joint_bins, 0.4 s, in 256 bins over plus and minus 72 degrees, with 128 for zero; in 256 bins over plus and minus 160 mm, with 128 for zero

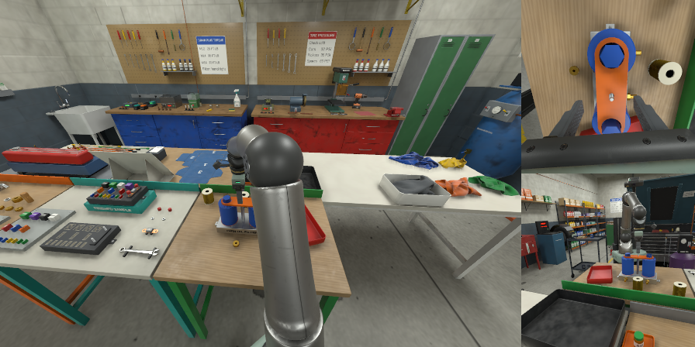R joints 19 22 3 93 -1 65 108, 539 -143 207, -1 0 -100, 84 -54 -1, 74. Torso joints 512. Base. Camera 7 101 694, 70 -46 -55, -54 -84 0

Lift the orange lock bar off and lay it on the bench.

127 132 126 131 129 121 133 172 128 128 128 128
